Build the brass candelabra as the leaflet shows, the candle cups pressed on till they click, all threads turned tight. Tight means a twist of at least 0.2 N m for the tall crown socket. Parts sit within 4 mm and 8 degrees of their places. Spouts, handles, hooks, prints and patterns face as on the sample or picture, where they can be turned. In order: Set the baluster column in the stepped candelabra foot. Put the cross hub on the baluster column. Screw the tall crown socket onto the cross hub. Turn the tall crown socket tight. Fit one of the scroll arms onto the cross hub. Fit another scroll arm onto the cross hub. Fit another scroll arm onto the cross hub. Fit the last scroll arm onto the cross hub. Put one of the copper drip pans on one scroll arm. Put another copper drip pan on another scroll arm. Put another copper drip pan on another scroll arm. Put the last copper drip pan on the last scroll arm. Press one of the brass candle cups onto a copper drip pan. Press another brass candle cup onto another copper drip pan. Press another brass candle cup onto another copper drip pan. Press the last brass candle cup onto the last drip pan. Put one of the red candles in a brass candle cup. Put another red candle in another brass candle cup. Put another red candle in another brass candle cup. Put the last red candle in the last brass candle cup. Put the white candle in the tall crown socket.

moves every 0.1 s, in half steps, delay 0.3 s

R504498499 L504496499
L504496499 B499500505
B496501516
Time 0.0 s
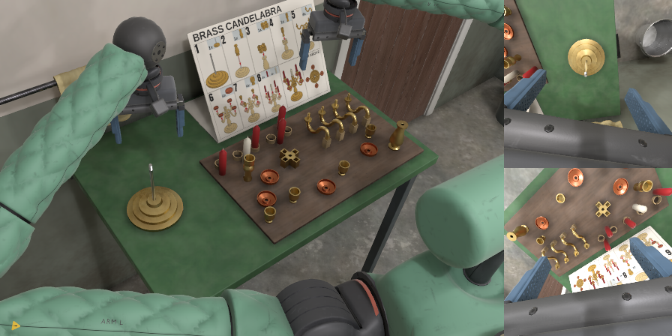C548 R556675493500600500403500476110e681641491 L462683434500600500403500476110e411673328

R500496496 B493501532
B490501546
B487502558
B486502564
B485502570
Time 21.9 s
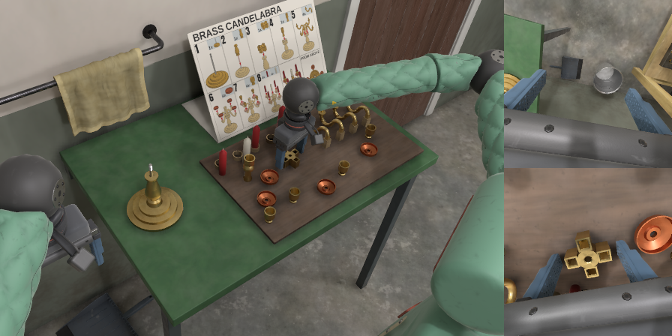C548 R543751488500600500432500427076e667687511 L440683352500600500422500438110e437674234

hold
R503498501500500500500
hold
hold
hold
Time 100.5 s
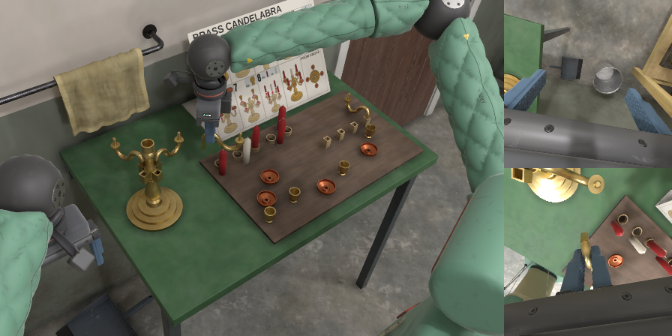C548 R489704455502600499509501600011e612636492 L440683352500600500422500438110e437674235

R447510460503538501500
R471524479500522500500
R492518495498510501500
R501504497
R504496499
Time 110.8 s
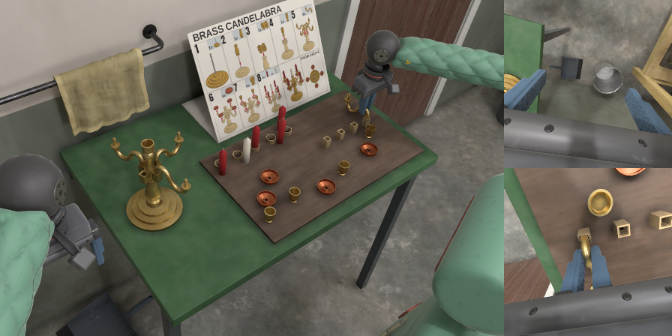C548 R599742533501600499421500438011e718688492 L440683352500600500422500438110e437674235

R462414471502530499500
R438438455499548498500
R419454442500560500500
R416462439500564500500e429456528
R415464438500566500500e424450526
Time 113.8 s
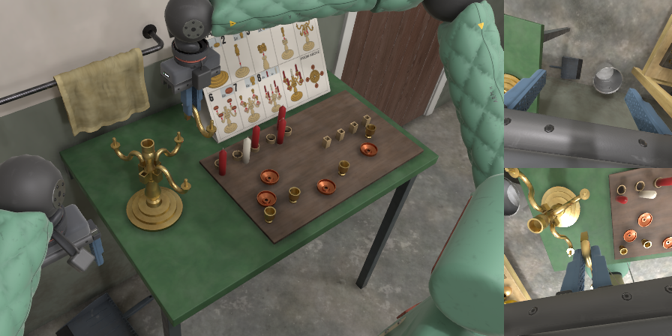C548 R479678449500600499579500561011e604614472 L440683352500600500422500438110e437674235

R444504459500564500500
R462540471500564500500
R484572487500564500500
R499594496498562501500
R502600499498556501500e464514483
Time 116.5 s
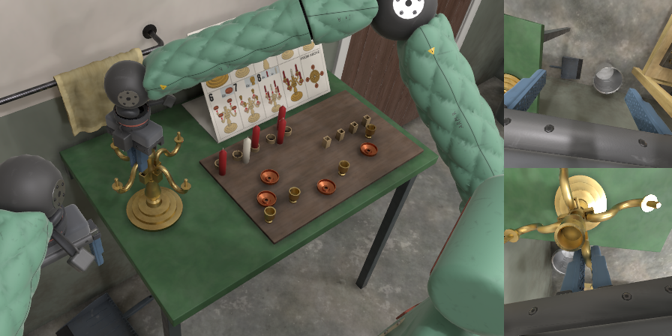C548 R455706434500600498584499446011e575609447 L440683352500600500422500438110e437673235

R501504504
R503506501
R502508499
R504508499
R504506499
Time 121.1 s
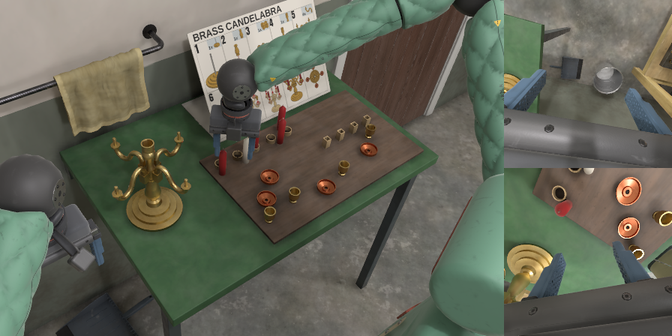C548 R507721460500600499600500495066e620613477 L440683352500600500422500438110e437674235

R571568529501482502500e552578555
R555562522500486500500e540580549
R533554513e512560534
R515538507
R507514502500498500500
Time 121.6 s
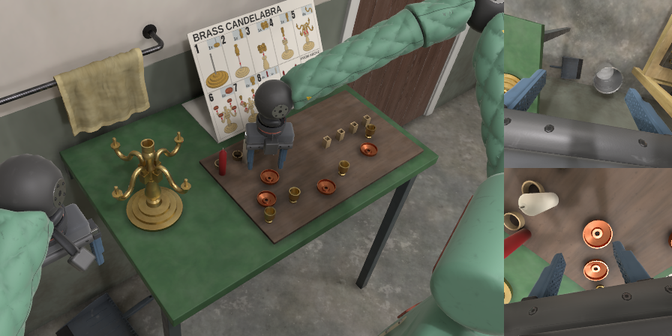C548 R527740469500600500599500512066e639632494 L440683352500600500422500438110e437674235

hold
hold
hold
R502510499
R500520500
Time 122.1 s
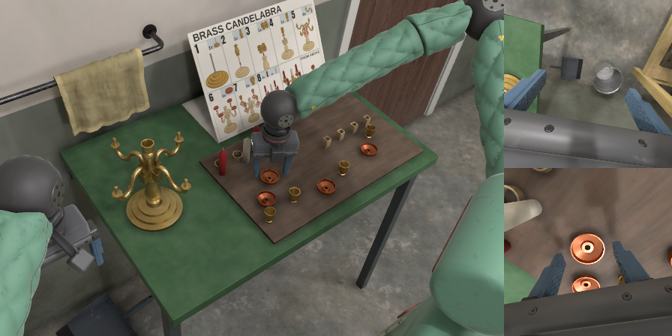C548 R530747471500600499599500515066e642640499 L440683351500600500422500438110e437674234

R500522500
R502516499
R504510499
hold
R502498499502502499500
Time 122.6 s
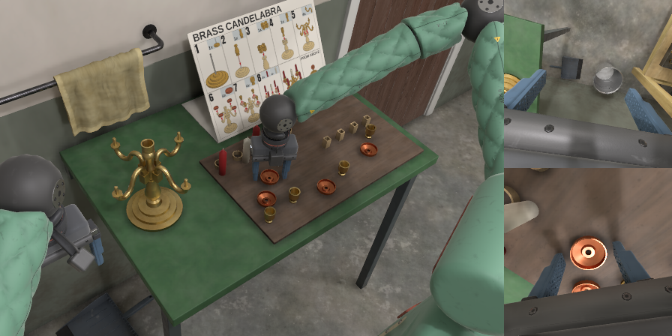C548 R529750471500600499599500515066e641641499 L440683352500600500422500438110e437674235

R502496499502502499478
hold
hold
hold
hold
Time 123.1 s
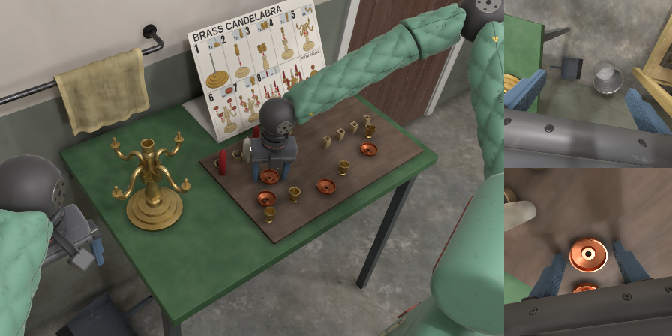C548 R530751470501600500599499514066e640641499 L440683352500600500422500438110e437674235

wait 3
R499474496501498502500
R490448491
R468430478500494500500e473474484
R447424466500490500500e445468478
R430428455500488500500
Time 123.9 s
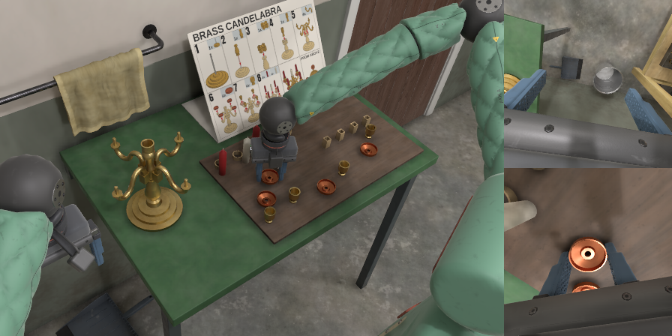C548 R529750470500600500599500515047e640641499 L440683352500600500422500438110e437674235

R425432453500486500500
R424434451500486500500
R427436452500486500500
R424434451500486500500e415480467
R422434450500486500500
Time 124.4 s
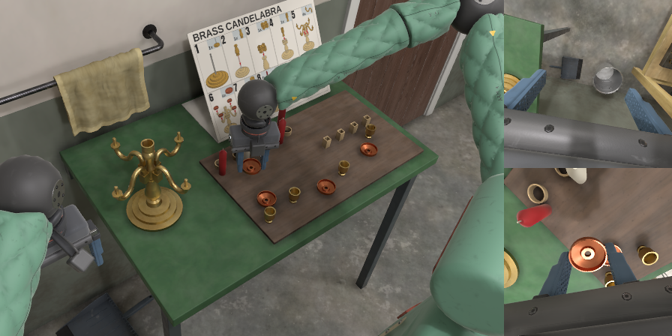C548 R516733462500600500598500522047e628632493 L440683351500600500422500438110e437674235

R422434450502486499500
R424436451502486499500
R422442450501486502500
R419450447501486502500
R416464446500486500500e404504454
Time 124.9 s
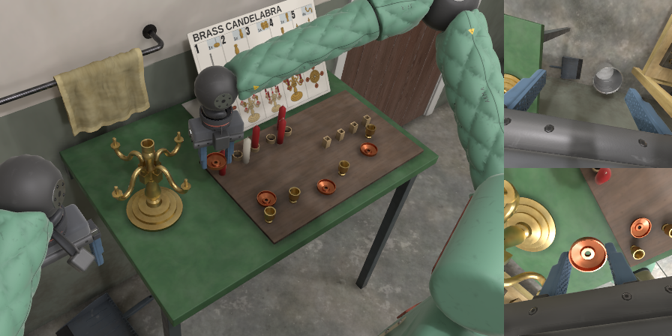C548 R493715448502600501593498536047e609626484 L440683351500600500422500438110e437674235

R410476442500486500500e398510448
R410484442500486500500
R408486440501486502500
R411488443501486502500
R419496447501488502500
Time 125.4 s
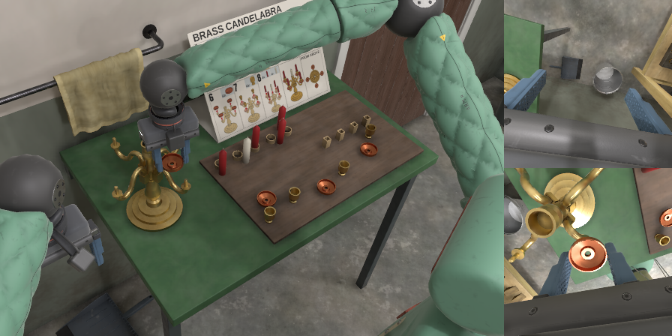C548 R470703433502600502588497548047e587624473 L440683352500600500422500438110e437673235

R443514461500490500500
R469528479
R490520495501498502500
hold
hold
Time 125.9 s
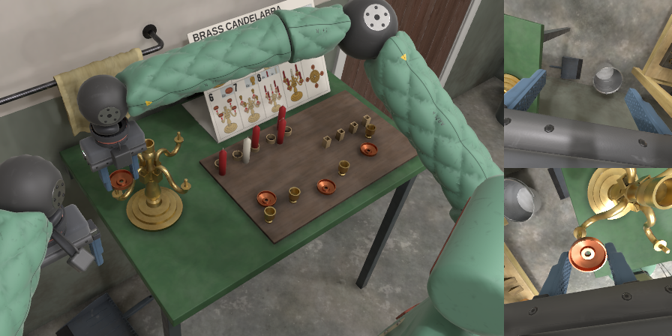C548 R447703419502600502581497558047e565630460 L440683351500600500422500438110e437673235

hold
hold
R499498503
R498498507
R500498511
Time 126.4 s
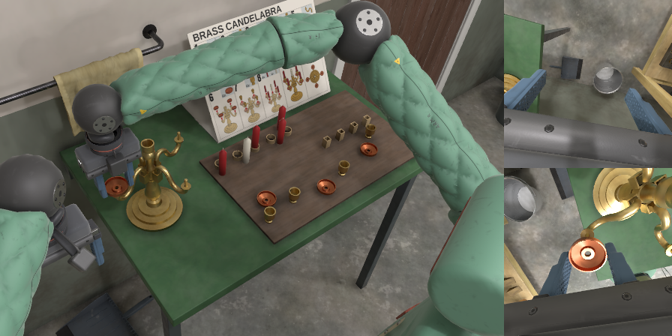C548 R446706418502600503581497559047e563632460 L440683352500600500422500438110e437673235

R500498511502500499500
R499498509
R500500504
R501504504
R503506503
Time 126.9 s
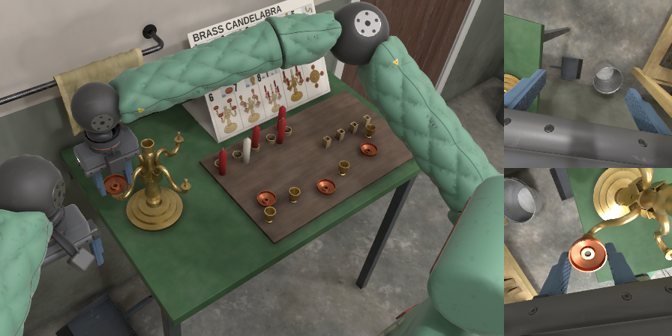C548 R445707420502600503581497559047e563632460 L440683352500600500422500438110e437673235

R503506501
R504506500
R504506499
R502506499
R502506499
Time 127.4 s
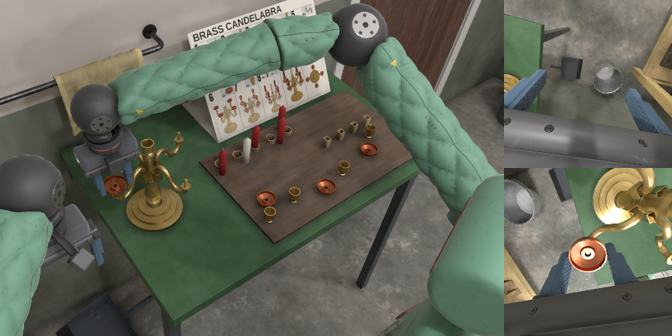C548 R444709421502600503581496559047e562633460 L440683352500600500422500438110e437673235

R504508500
R504508500
R502508499
R502506499
R504506499
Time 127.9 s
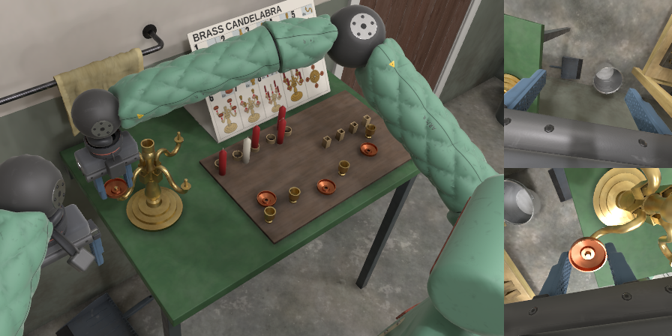C548 R444711421502600503581496559047e562634460 L440683352500600500422500438110e437673235

hold
hold
R503500501500500500510
R503500501500500500505
hold
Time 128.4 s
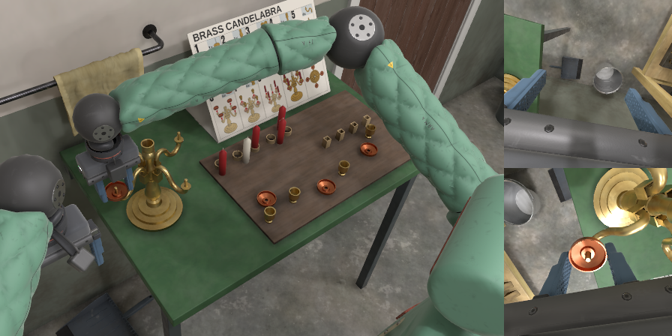C548 R444713421502600504581496559047e562635461 L440683352500600500422500438110e437673235

R504496499
hold
hold
R503496501500500500508
hold
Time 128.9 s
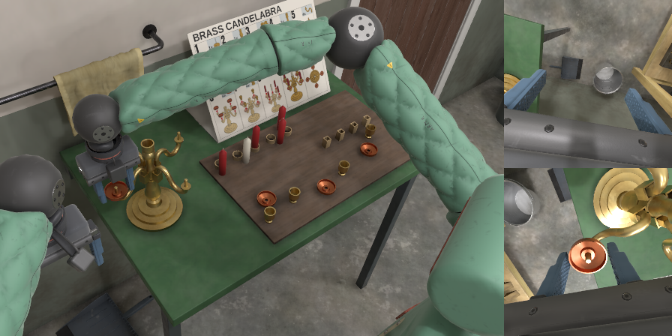C548 R444714421502600504581496559052e562635461 L440683352500600500422500438110e437673235

hold
hold
R504492499
R506472498e492496490
R511450502e498488490
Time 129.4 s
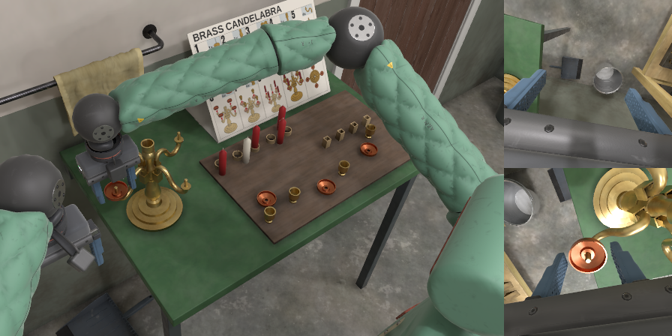C548 R444714421502600504581496559060e562635461 L440683352500600500422500438110e437673235

R532442512e521482505
R559452521498500501500e541482523
R584470531
R600488535498500501506
R606498538
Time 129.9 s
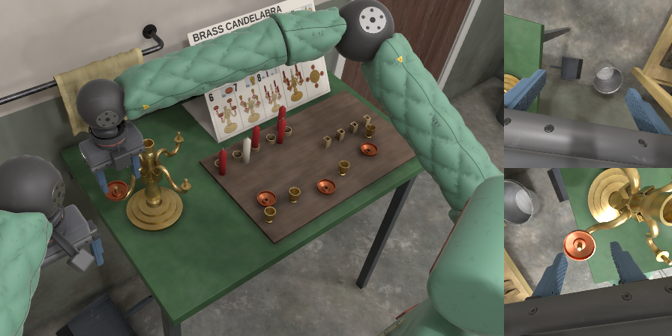C548 R448705423502600504581496559060e565631461 L440683351500600500422500438110e437673235

R608498537
R605498536
R608502537498500501500e586496543
R603518537
R596536535
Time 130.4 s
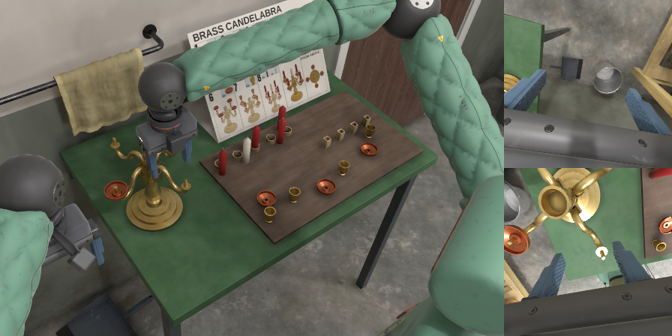C548 R475703433501600502581497559066e588625474 L440683352500600500422500438110e437673235

R588556531
R579566528
R579574528498500501500
R578574527e551538534
R578574527e548536531
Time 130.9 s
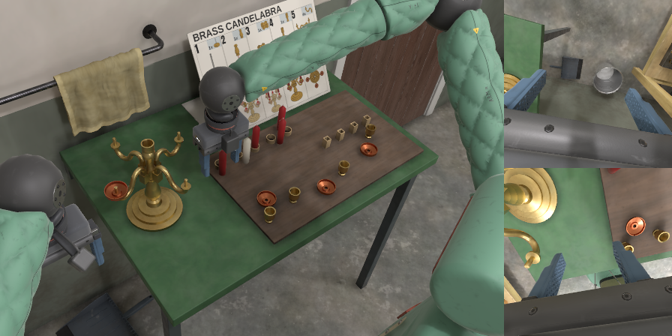C548 R500712442501600502581498559066e612626486 L440683352500600500422500438110e437673235

R575572525e545538530
R571576525498500501500e541542530
R561576522e533542526
R542562514e511536519
R524550506e497528514
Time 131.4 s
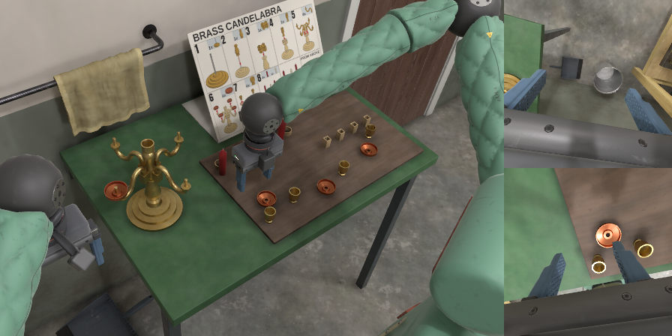C548 R520733449500600501581500559066e629635495 L440683352500600500422500438110e437674235

R509526501
hold
hold
hold
R503508501
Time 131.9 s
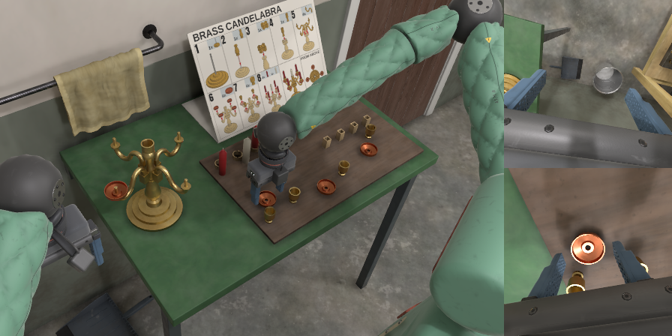C548 R527747452500600500581500559066e634642499 L440683352500600500422500438110e437674235

R502518499
R502522499
R502518499
hold
R502500499
R502498499500500500478
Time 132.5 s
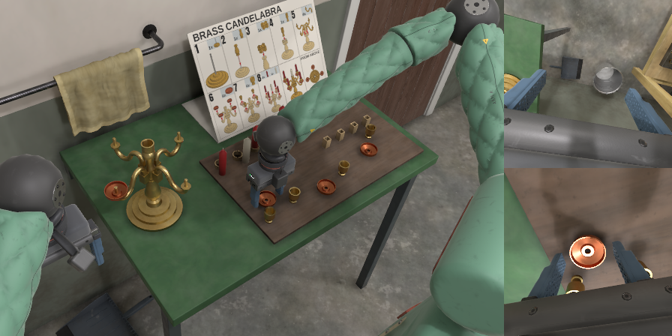C548 R527750452500600500581500559066e633644500 L440683352500600500422500438110e437674235

hold
hold
hold
hold
hold
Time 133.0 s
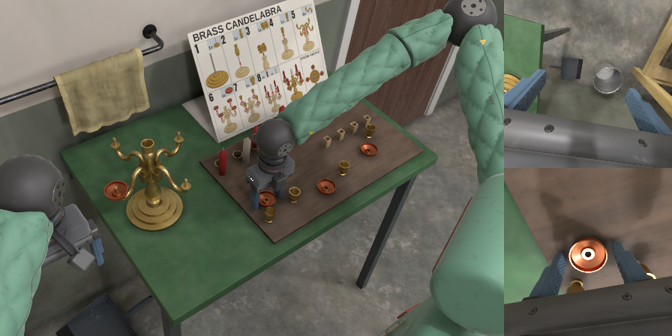C548 R527752452500600500581500559054e632645500 L440683352500600500422500438110e437674235

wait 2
R498472501
R489444500
R468424499e481472484
R445418501e461470480
R428418501e446476480
R420422502499500498500e437480479
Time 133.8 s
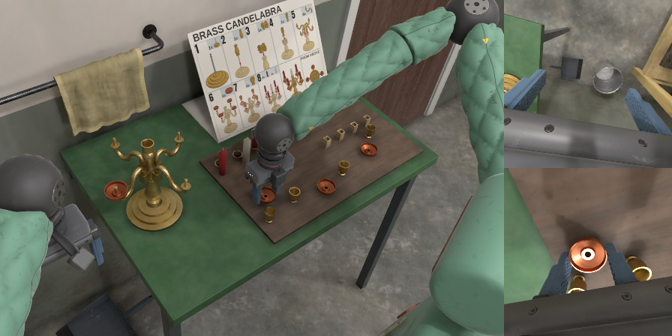C548 R526746452500600500581500559048e633643500 L440683352500600500422500438110e437674235

R418422503e433482476
R418420503e433484476
R418420503e431486474
R416420503e428486471
R418422503e424488468
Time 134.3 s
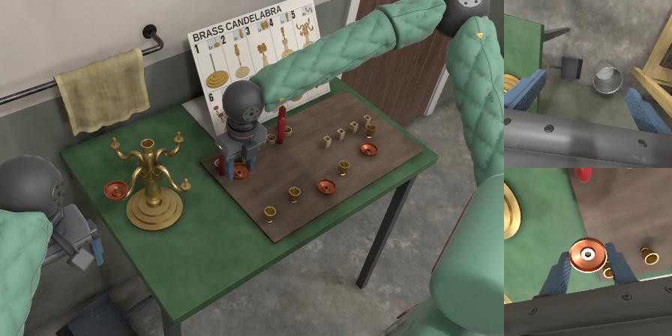C548 R507725453502600499581499559048e621635493 L440683352500600500422500438110e437674235

R416422503498502501500e424490466
R415420501
R417424501500500500500
R410440504
R401460503
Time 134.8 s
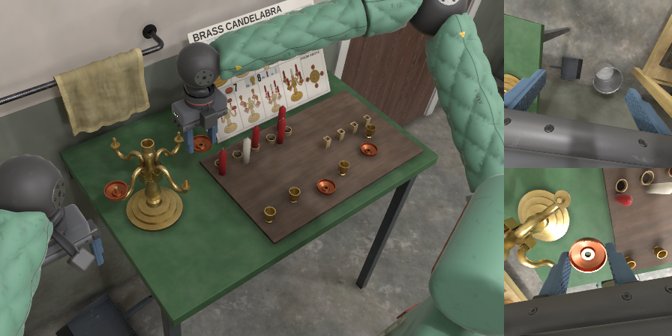C548 R486707453502600499581499559048e605629485 L440683352500600500422500438110e437674235

R394490503500500500500
R394516503
R403538504
R416552503
R443554502
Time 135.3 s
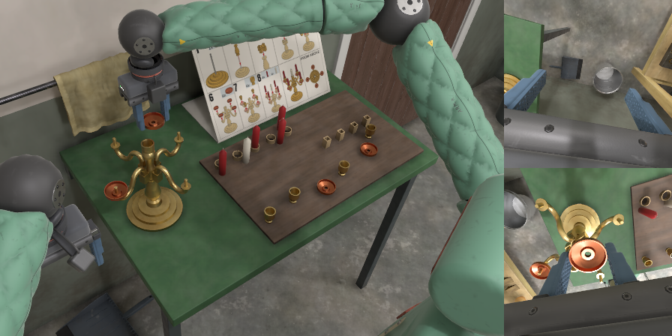C548 R458692454503600498581499559048e582631474 L440683351500600500422500438110e437673235

R473546502
R494526502
hold
R504498499
hold
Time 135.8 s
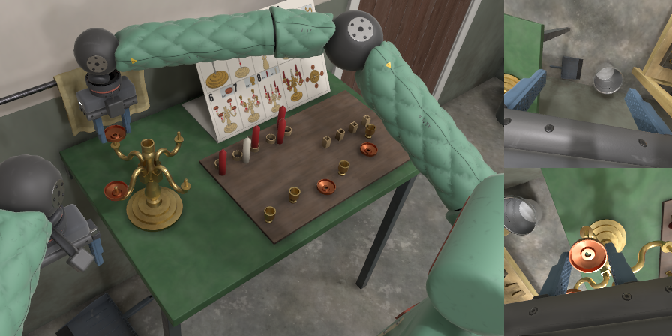C548 R438705454503600498581499559048e564642468 L440683352500600500422500438110e437673235

hold
hold
R501498504
R500498506
R499498509
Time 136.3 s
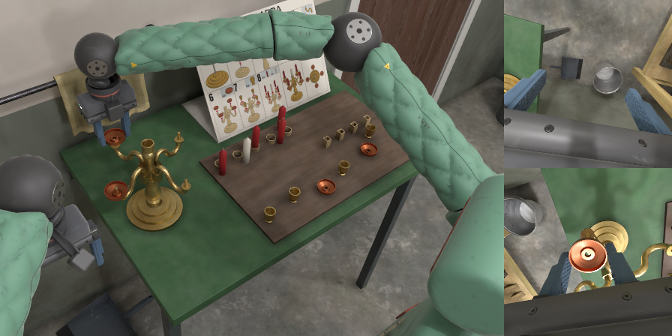C548 R438706454502600498581499559048e564642468 L440683351500600500422500438110e437673235

R499498509
R499498509
R499498509
R500500506
R501504504
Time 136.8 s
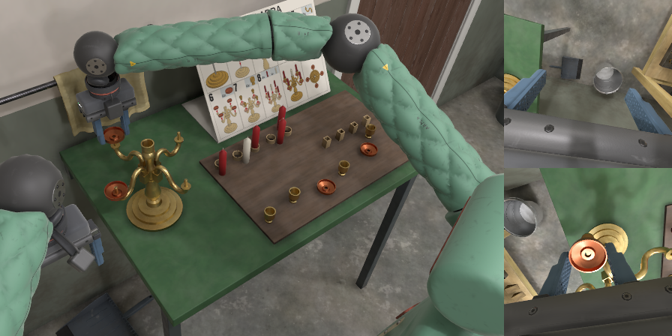C548 R437707456502600498581499559048e563643468 L440683352500600500422500438110e437673235

R503506501e482514492
R504506499e481510490
R504506499
R504508499
R503508501
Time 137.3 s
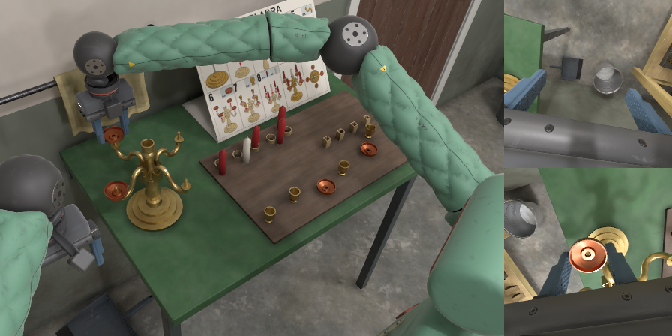C548 R436708458502600498581499559048e562644468 L440683352500600500422500438110e437673235

R503508501
R504508499
R504506499
R504506499
R504506500
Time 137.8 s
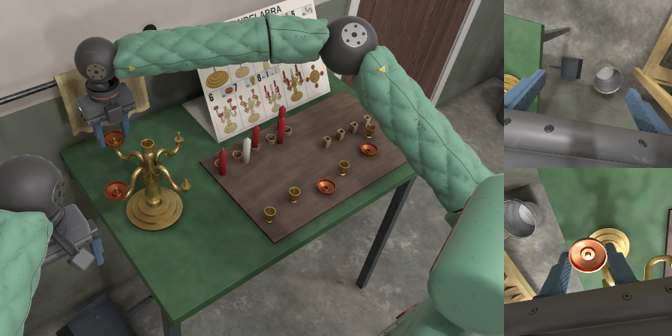C548 R436711458502600498581499559048e562645468 L440683352500600500422500438110e437673235

R504504500
R502500499
hold
hold
R504500499
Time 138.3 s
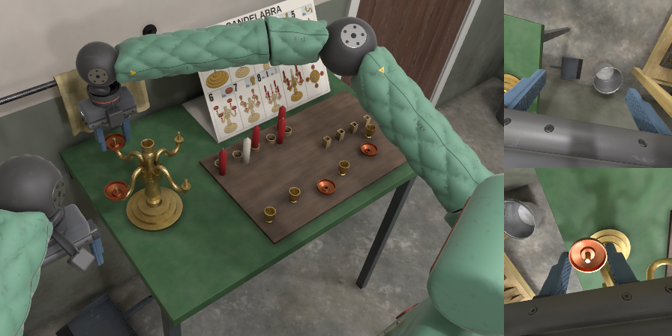C548 R437713458502600498581499559048e562646469 L440683352500600500422500438110e437673235

R504500499500500500510
R504500499500500500505
hold
hold
R503494501
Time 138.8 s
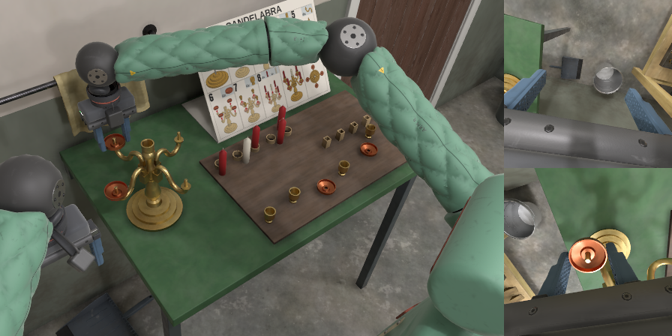C548 R437714457503600498581499559049e562646469 L440683352500600500422500438110e437673235

hold
R504496499500500500508
hold
hold
hold
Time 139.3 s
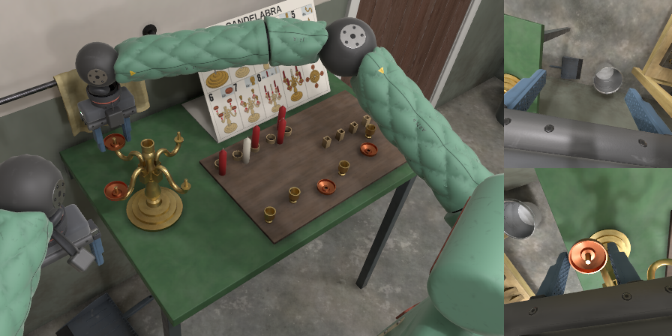C548 R436714458503600498581499559053e562646469 L440683352500600500422500438110e437673235

R504484500
R504460500
R522442501
R549438501500498500500
R578450503501496502500
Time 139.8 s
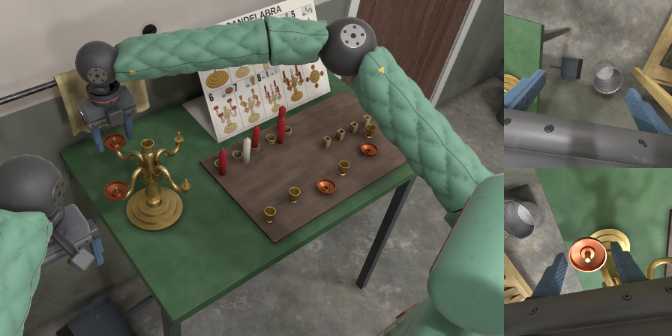C548 R437713457503600498581499559061e562646469 L440683352500600500422500438110e437673235

R598466506501496502500
R607482507498494501500
R611490506498494501500
R611504506499494498506e583488540
R608518505499494498500e580494537
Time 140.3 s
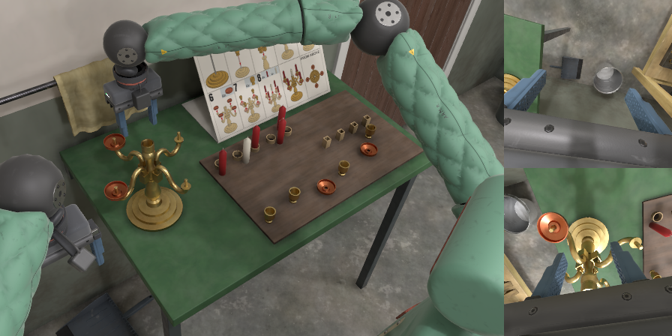C548 R454700458502600499579499561061e577636475 L440682352500600500422500438110e437673235

R606530504500494500500
R606538505500496500500
R606540505500496500500
R606542505500494500500
R604540504500494500500e574518528
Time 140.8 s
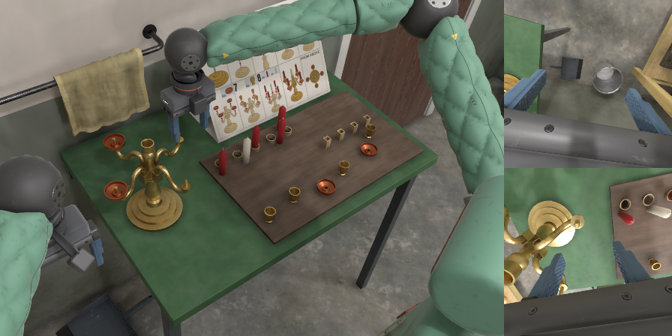C548 R482704460501600499576500565067e603632486 L440683351500600500422500438110e437674235

R604542504500494500500e575518525
R602540505500494500500e575522525
R603540507499494498500e575526524
R604542504499494498500e580528521
R604542504500496500500e582530519
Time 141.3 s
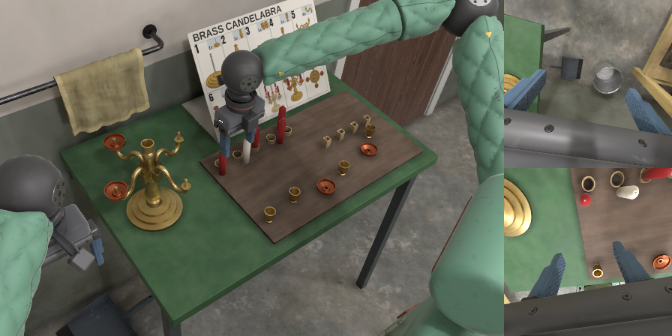C548 R507715461500600500573500568067e627635495 L440683352500600500422500438110e437674235

R602540505500496500500e585530516
R602540505500494500500e585532511
R600540506500494500500e586536509
R602540505500494500500e590540507
R599544504e587544504
